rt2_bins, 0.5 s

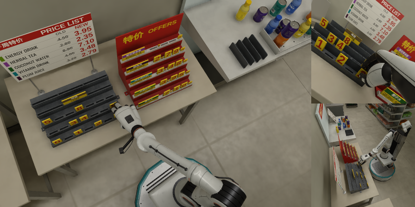R 601 98 57, 40 -1 -92, 92 -6 40, 11, tips 24 70 172, 30 104 178, 6 100 178, -13 47 95, -28 47 89. Base. Camera 223 278 1353, 24 -28 -93, -58 -81 9

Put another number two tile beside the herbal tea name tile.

0 128 128 128 128 128 128 255 129 134 125 129 122 129 128 122 130 128 128 128 128 128 128 128 128 128
